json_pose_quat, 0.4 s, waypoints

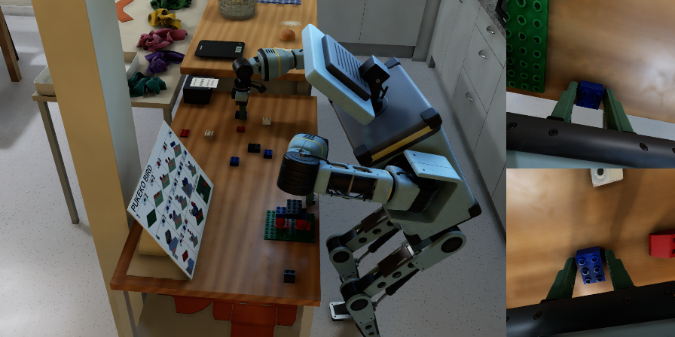R 453 -564 18, -1 -1 -100, 21 98 -1, 43. L 287 -17 18, 0 1 -100, -22 -98 -1, 38. Base. Camera 656 1233 1164, -11 -77 -62, -99 13 1
{"right": {"position": [0.453, -0.564, 0.018], "rotation": [0.004, -0.108, -0.994, 0.004], "gripper": 0.043}, "left": {"position": [0.287, -0.017, 0.018], "rotation": [0.004, -0.994, 0.109, -0.001], "gripper": 0.038}, "base": [0.000, 0.000, 0.000]}

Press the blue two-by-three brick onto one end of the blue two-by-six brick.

{"right": {"position": [0.454, -0.564, 0.018], "gripper": 0.000}, "left": {"rotation": [0.002, -0.993, 0.116, 0.000], "gripper": 0.000}}
